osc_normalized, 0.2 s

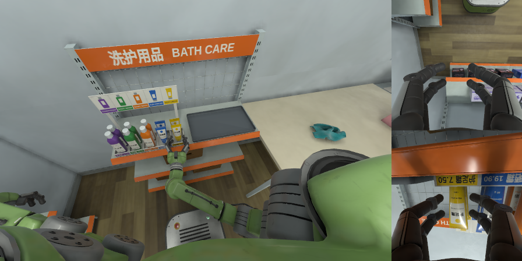R 504 1 64, 99 -16 -5, 16 99 1, 49, tips 18 -32 146, 18 33 146, -18 33 146, -18 -33 146. L 285 596 76, 0 0 -100, -100 0 0, 42, tips 19 29 146, 18 -29 147, -18 -29 146, -18 29 147. Base. Camera 104 -13 672, 58 -13 -80, -21 -98 0

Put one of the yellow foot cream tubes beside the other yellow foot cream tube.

[-0.186, -0.071, 0.050, 0.000, 0.000, 0.000, 0.22, 0.000, 0.000, 0.000, 0.000, 0.000, 0.000, 0.000, 0.000, 0.000, 0.000, 0.000, 0.000, 0.000, 0.000, 0.000, 0.000, 0.000, 0.000, 0.33, 0.000, 0.000, 0.000, 0.000, 0.000, 0.000, 0.000, 0.000, 0.000, 0.000, 0.000, 0.000, 0.000, 0.000, 0.000]
